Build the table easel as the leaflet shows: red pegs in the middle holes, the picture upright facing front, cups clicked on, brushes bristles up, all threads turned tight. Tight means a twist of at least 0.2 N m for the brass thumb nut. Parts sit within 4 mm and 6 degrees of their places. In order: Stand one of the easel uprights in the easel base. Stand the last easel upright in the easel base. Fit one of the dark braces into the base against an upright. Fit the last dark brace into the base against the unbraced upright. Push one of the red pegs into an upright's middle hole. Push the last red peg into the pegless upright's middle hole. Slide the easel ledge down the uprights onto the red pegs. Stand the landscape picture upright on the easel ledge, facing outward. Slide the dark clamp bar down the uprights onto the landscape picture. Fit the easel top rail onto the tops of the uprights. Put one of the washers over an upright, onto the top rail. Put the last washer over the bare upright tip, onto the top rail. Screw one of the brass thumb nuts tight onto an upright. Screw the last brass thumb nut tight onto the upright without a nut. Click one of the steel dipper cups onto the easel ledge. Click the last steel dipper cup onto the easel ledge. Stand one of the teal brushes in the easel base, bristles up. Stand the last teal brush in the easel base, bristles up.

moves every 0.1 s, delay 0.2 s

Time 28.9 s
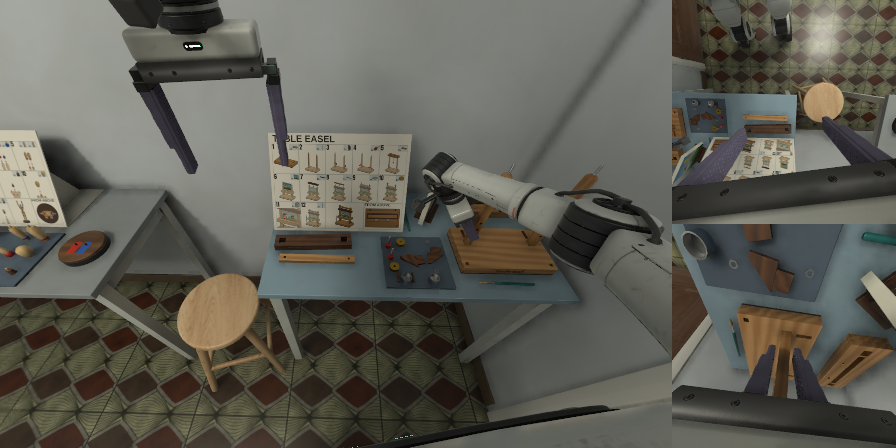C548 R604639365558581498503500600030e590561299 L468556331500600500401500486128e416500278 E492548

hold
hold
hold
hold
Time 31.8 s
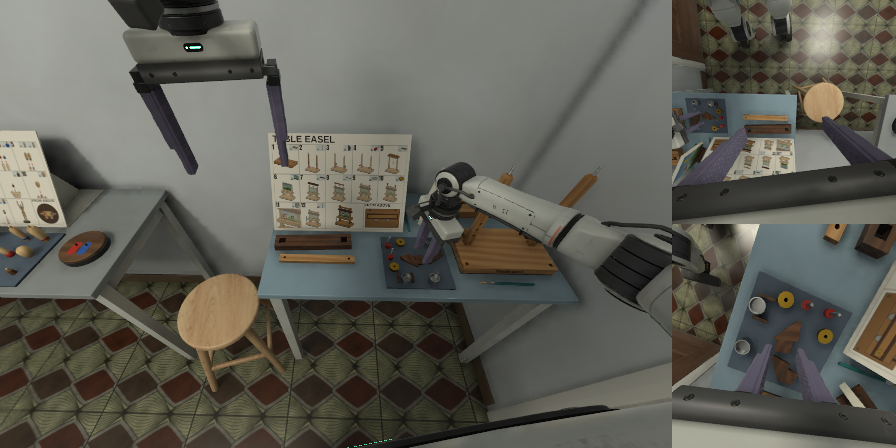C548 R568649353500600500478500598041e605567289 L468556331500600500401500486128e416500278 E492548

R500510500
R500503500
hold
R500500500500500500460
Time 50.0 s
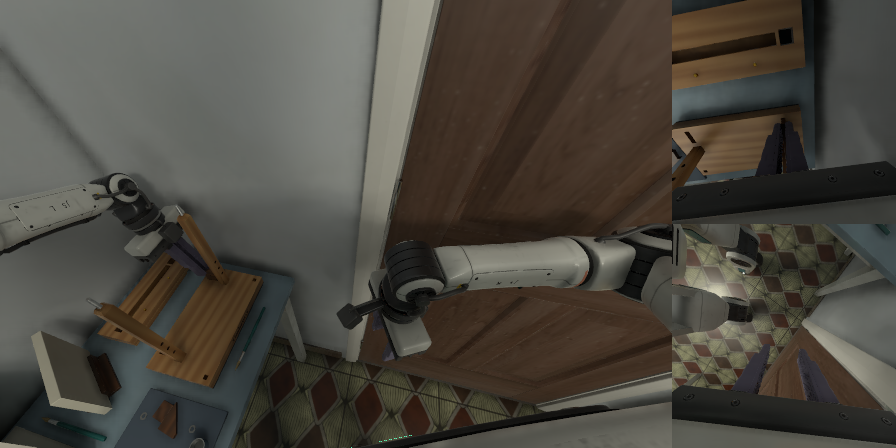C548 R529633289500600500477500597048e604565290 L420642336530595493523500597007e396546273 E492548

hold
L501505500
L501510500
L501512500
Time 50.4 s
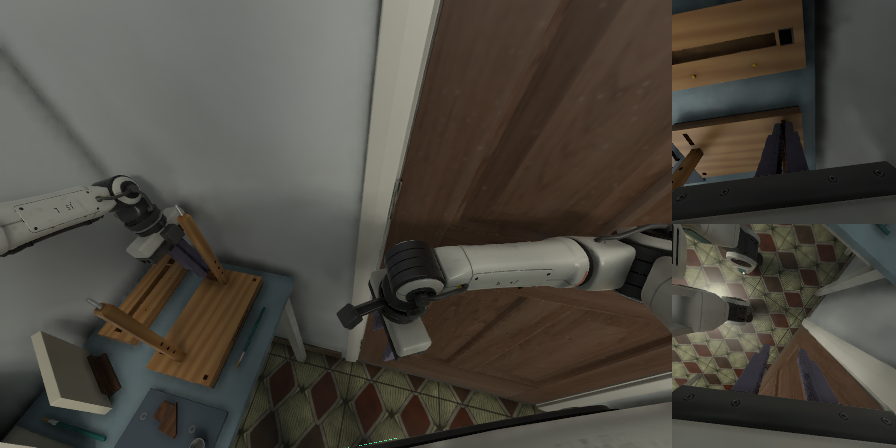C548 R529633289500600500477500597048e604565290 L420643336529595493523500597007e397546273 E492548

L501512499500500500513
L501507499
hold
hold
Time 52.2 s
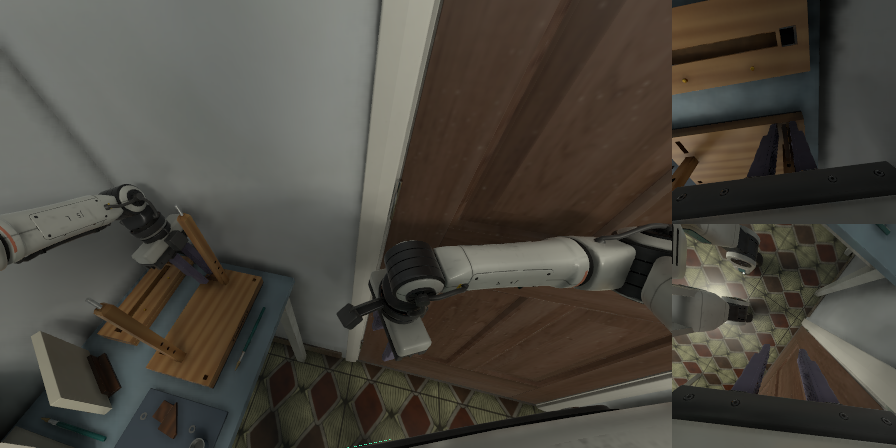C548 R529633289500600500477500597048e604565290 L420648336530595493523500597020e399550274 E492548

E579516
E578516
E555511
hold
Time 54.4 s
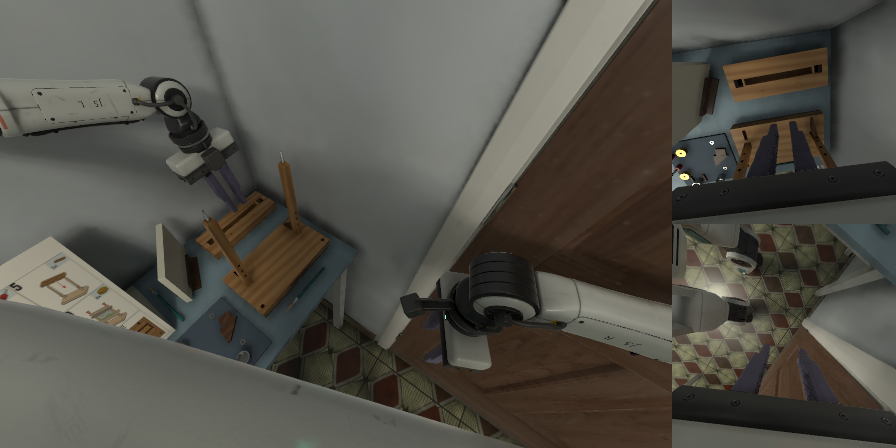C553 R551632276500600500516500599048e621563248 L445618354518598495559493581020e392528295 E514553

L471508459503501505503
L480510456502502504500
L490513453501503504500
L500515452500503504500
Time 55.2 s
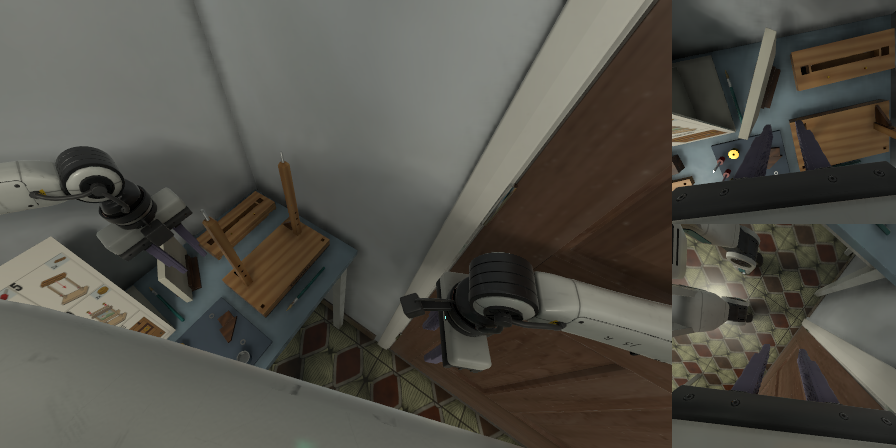C553 R551632276500600500516500599048e621563248 L425625316505600505564493576040e371534263 E514553

L525528468497505503500
L521530477e514509529
L515530486498502500500e512514522
L507519493
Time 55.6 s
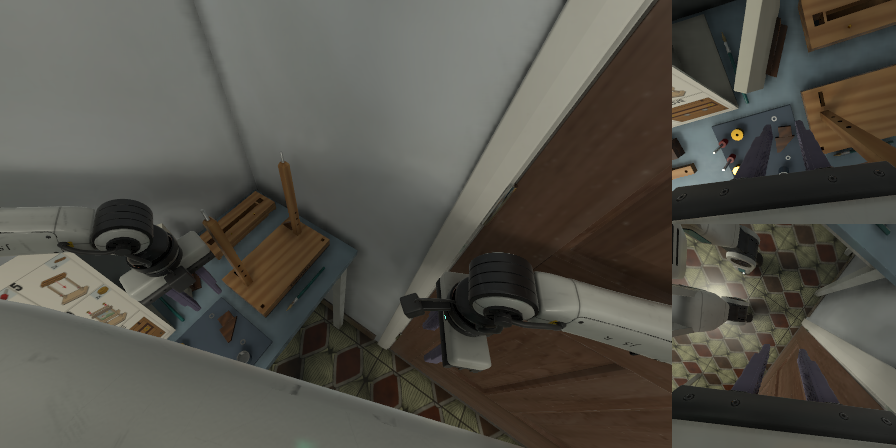C553 R551632277500600500516500599048e621563248 L435636300500600502570499572040e374534271 E514553

hold
hold
hold
L499509500
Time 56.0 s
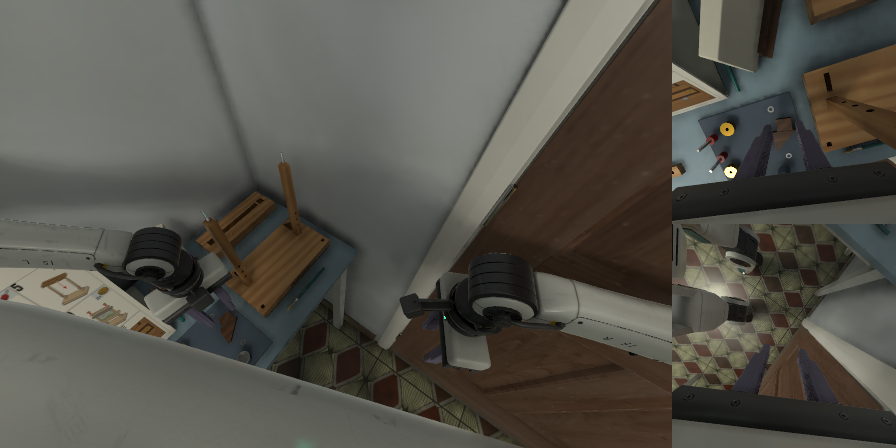C553 R551632276500600500516500599048e621563248 L439645296500600500571500570040e378538277 E514553

L499518501
L500520501
L500517500
L499510500
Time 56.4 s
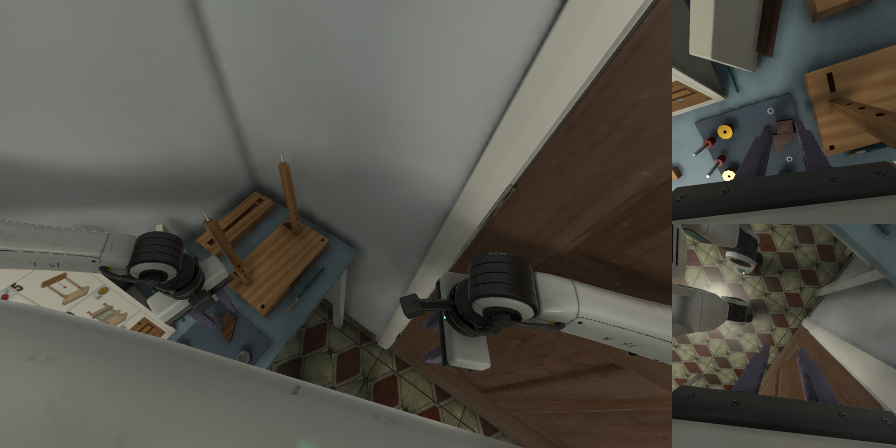C553 R551632276500600500516500599048e621563248 L439649296500600500571500570040e379540279 E514553

L500503500501500500500
hold
L500499500500500500460
hold
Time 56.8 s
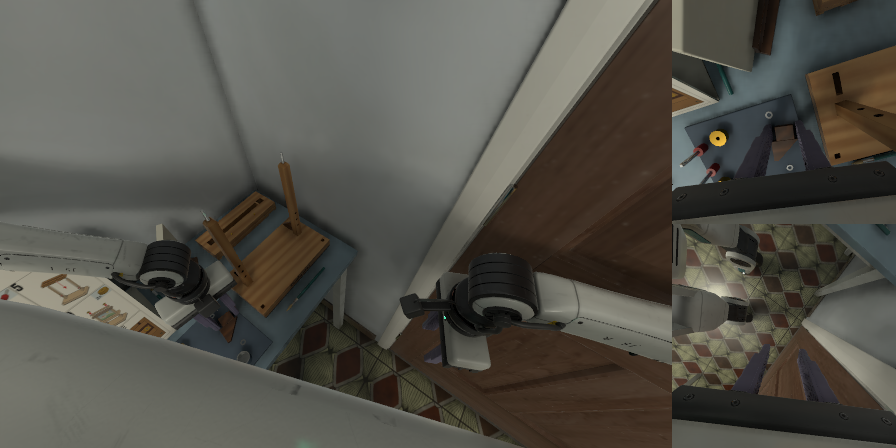C553 R551632276500600500516500599048e621563248 L439653296500600500571500571040e380541281 E514553

L500500500
hold
hold
hold
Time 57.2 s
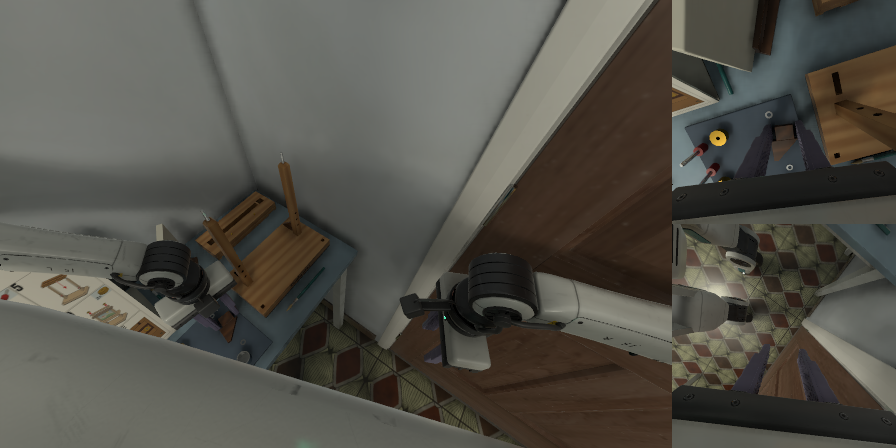C553 R551632276500600500516500599048e621563248 L439653296500600500571500571040e380541281 E514553

hold
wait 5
R495498498500498506500 L501488499
R487496496501497512500 L503477498500500499500
R477497493501496516500 L511483493499497494500
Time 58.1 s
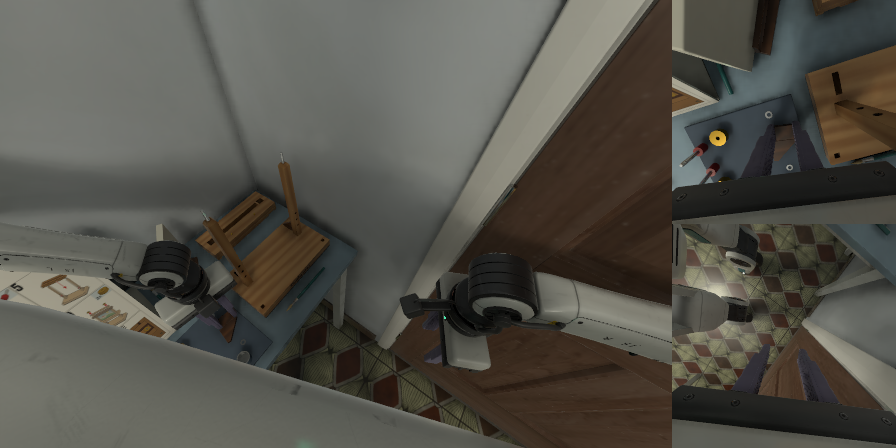C553 R550632276499600500516500599048e621563248 L439653296500600500571500571029e380541281 E514553

R466499491500495518492 L519494488497493488500
R455500491499496518500 L523497488497492485500
R448499492497498518484 L523495490498491484500
R444495497496500517500 L522492493498490484500
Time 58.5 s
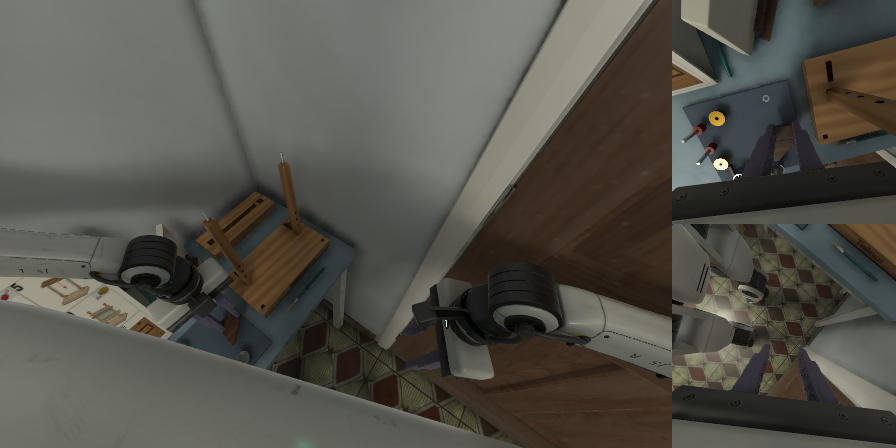C553 R538631273474597500509502600047e624564242 L445646292512599498565493575029e377539275 E514553

R444490505496502515493 L522491496498491485500
R447485512495504512500 L522491498499491485500
R450482519495507509497 L521490500500490485500
R454479525495510505500 L519490501500490485500
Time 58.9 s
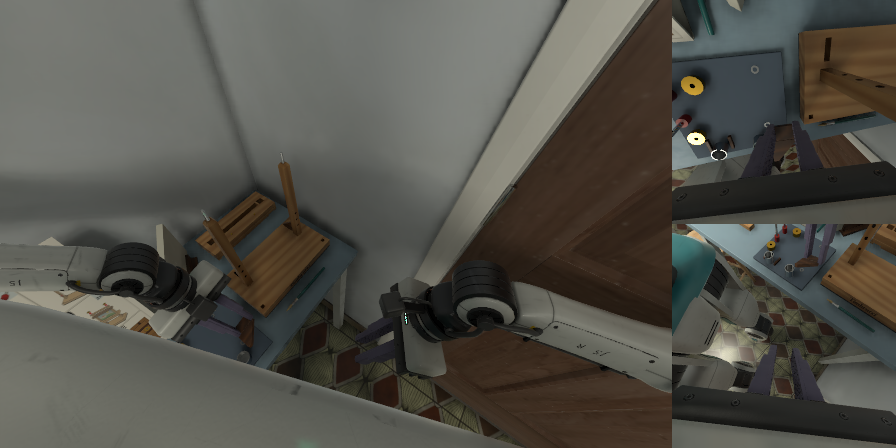C553 R517629273454589495508509599025e616572246 L454643289533595498553483583029e374538269 E514553

R458478528495513503500 L518490503500490485500
R461479530495515501500 L516492505501489485500
R464480531495516499500 L514493506502489485500
R467483529495518497500 L512494509503489486500
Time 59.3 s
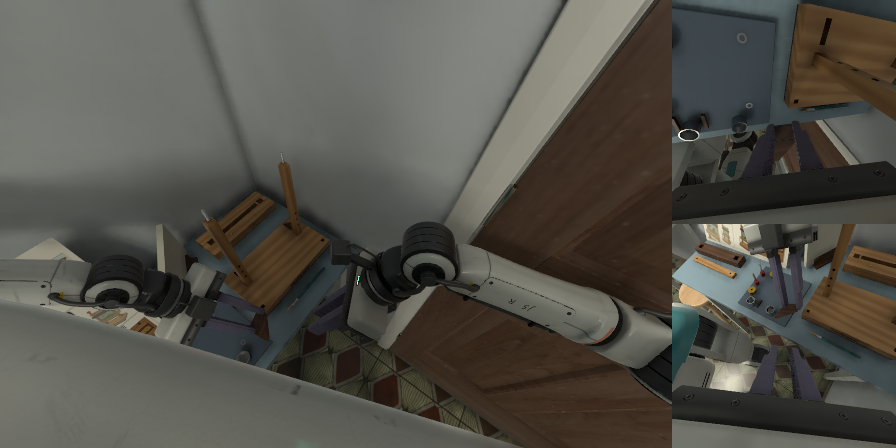C553 R494619285445584496524520595022e601576259 L464639290555583506532472591029e372536264 E514553

R471487525496518496500 L512494509503490487500
R479492518498514497500 L511494504502493488500
R487496512499510498500 L506497504502494492500
R490497509499508498500e486494508 L503499507503494494500e500504501
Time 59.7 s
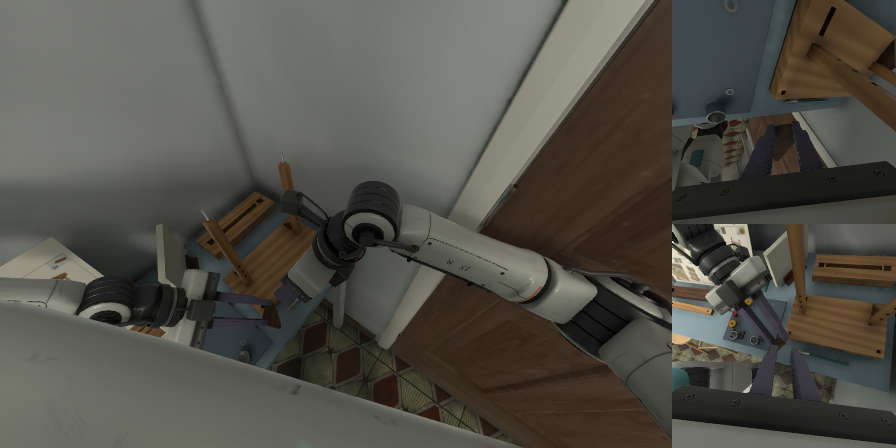C553 R480612297449586503548525584022e584573270 L469636294570569519510464593029e371536263 E514553

R489497508499508497500 L504498506503494494500e502502505
R487498510499511496500 L503499509504493493500e503504506
R485502511498515495500 L504498510505492489500e503510503
R487502510499516495500 L502495512506490487500
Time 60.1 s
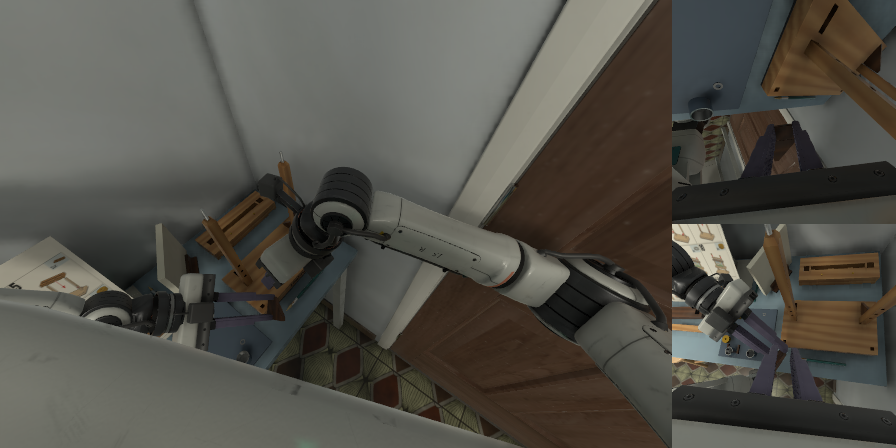C553 R475610301454588508561524576022e577570275 L471634296575560528498460592029e372537263 E514553

R491504506499515495500 L500494513507490486500
R496504503499510497500 L497492513509490487500
L492490512509490488500
R500500500 L487489510509492489500
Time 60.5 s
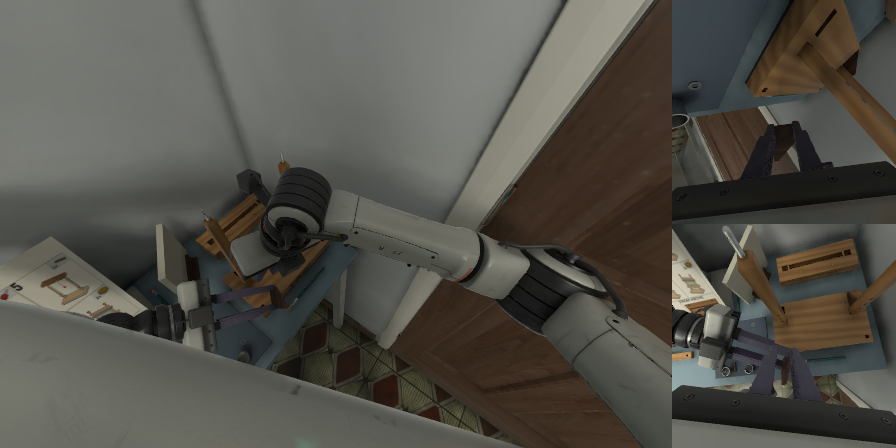C553 R470612305463592515578521559022e566568277 L472632302580541544477454586029e373543266 E514553

L485489508509493490500
L488493504506495494500
hold
hold
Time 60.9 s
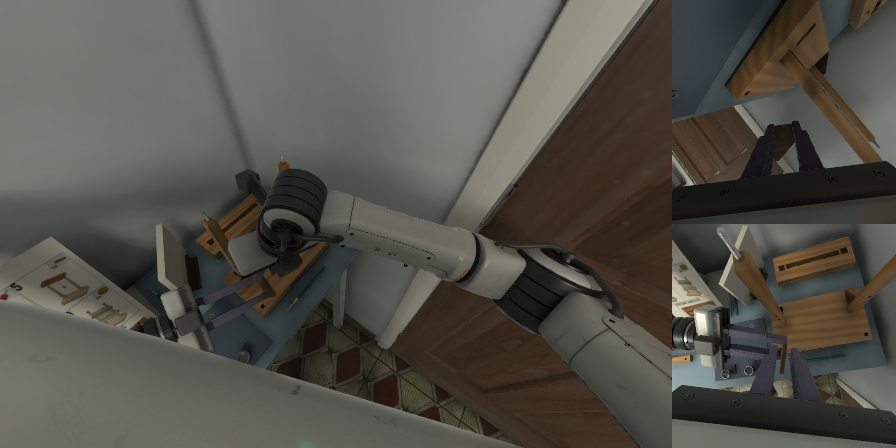C553 R470612305464592516579521558022e565568277 L466628306579522558459449575029e374548267 E514553

R498508501
R495515501500500501500
R494515501
R495513502
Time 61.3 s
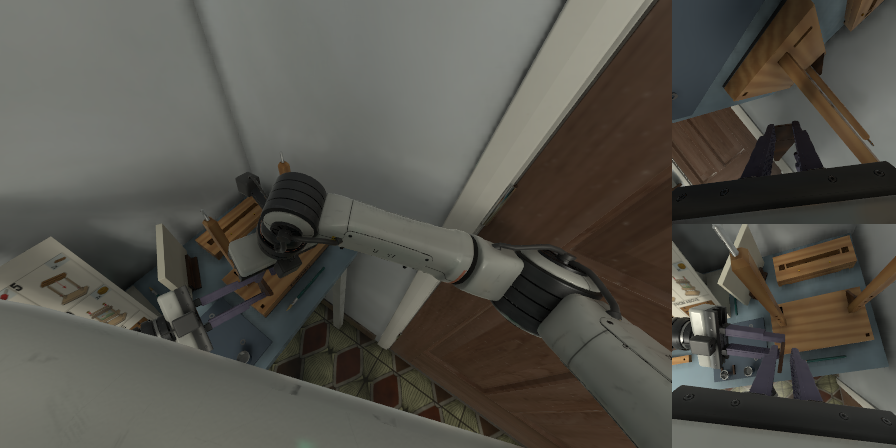C553 R469614305464592516578521558022e565569277 L465628306578521559458448575029e374548266 E514553

R495513502
R495511502
R497507501
hold
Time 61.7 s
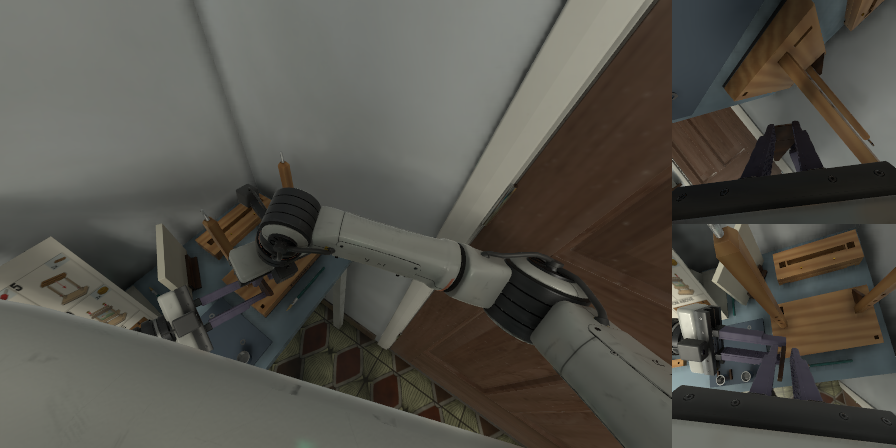C553 R466620306463592516578522558022e563571276 L465628306578521559458448575029e374548266 E514553

hold
R501500500500500500478
hold
R500500500
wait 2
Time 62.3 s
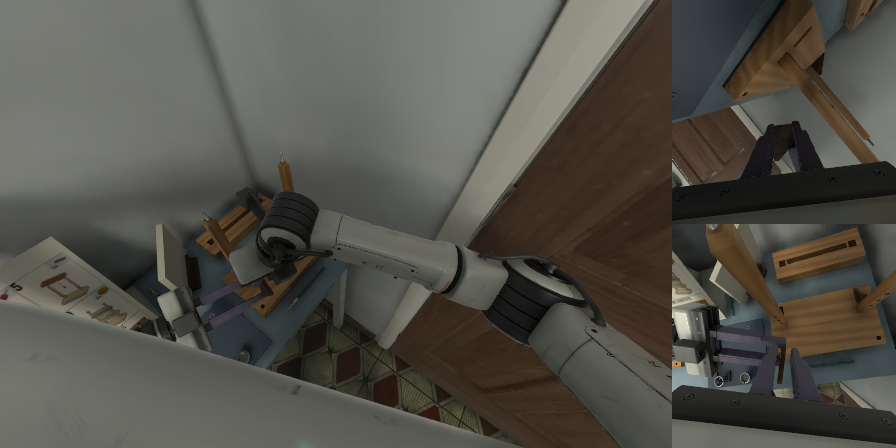C553 R466621306463592516578522558022e563572275 L465628306578521559458448575029e374548266 E514553

hold
hold
hold
L499500500500500500519
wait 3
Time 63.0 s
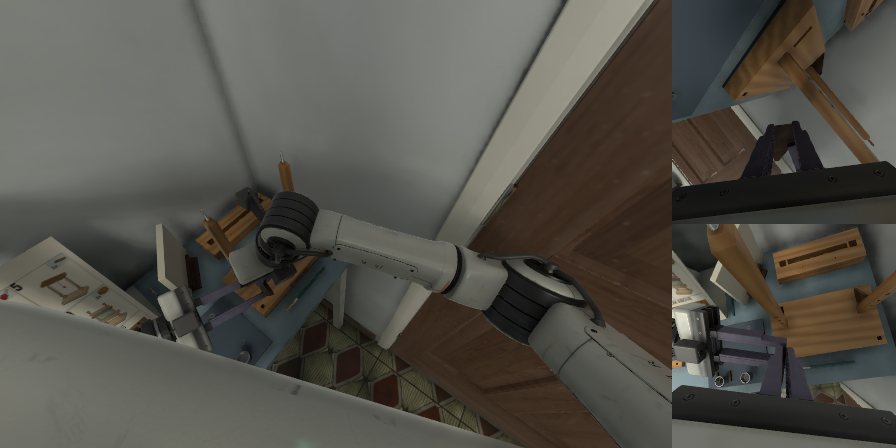C553 R466621306463592515578522558007e562572275 L465628306578521558458448575029e374548266 E514553

hold
hold
L495498496
L486496489
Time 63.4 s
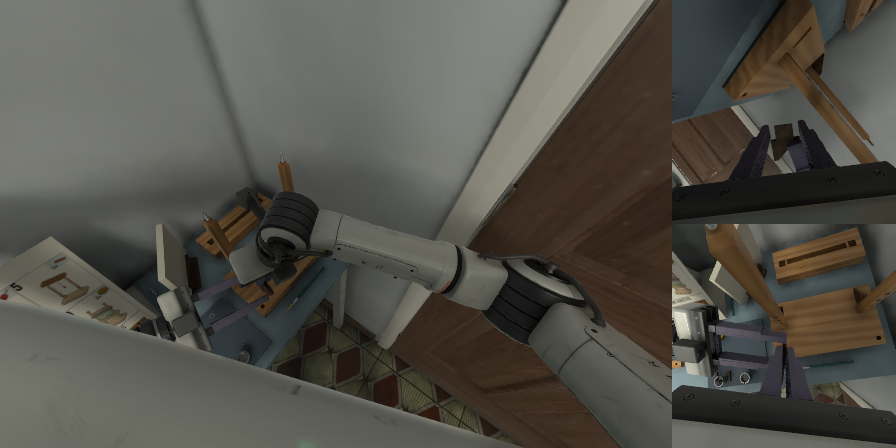C553 R466621306463592516578522558007e562572275 L465628306578521559458448575048e374548266 E514553

L480494485
L479494484
L484496487
L493498494
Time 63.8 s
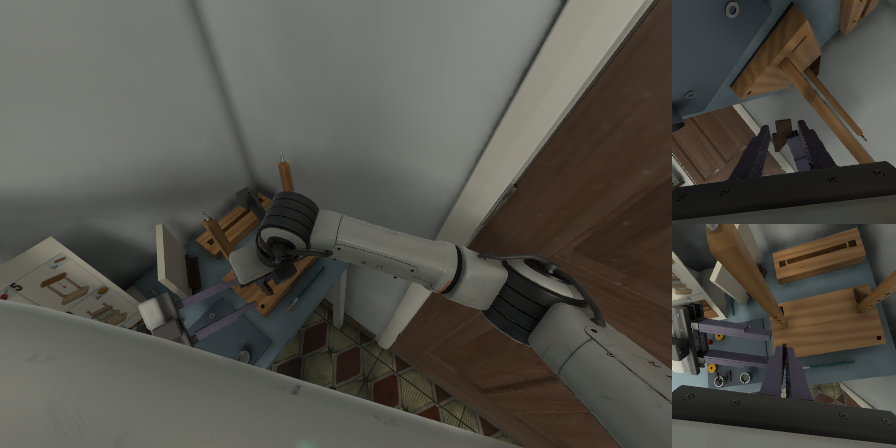C553 R466621306463592516578522558007e563572275 L459626301578522559458448575048e373545264 E514553

hold
hold
B499500501
B497500508
B492500520
